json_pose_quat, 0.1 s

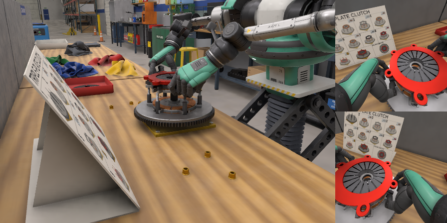R 448 -82 112, -2 44 -90, 100 0 -2, 12, tips 16 27 108, 18 63 110, 7 45 62, -10 43 56, -22 42 51. L 449 79 112, -3 -45 -89, -100 1 2, 11, tips 16 -29 107, 17 -65 109, 6 -45 63, -10 -43 56, -22 -42 51. Base. Camera 796 820 342, -35 -88 -32, -93 37 -1
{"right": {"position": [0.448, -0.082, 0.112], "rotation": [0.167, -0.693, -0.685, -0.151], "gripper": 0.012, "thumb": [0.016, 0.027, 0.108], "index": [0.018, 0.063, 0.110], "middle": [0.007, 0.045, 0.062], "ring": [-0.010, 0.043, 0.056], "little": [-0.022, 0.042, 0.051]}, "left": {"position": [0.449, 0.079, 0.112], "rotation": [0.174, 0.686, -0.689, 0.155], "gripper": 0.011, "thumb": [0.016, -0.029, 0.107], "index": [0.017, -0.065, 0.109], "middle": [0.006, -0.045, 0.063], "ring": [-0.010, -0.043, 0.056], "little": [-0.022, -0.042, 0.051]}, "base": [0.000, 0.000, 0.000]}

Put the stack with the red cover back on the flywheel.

{"right": {"position": [0.447, -0.083, 0.111], "rotation": [0.165, -0.692, -0.686, -0.153], "gripper": 0.000, "thumb": [0.020, 0.051, 0.094], "index": [0.024, 0.035, 0.089], "ring": [-0.010, 0.043, 0.055], "little": [-0.021, 0.042, 0.051]}, "left": {"position": [0.448, 0.079, 0.110], "rotation": [0.173, 0.686, -0.689, 0.156], "gripper": 0.000, "thumb": [0.020, -0.052, 0.091], "index": [0.023, -0.040, 0.093], "middle": [0.007, -0.044, 0.062], "ring": [-0.011, -0.042, 0.056]}}
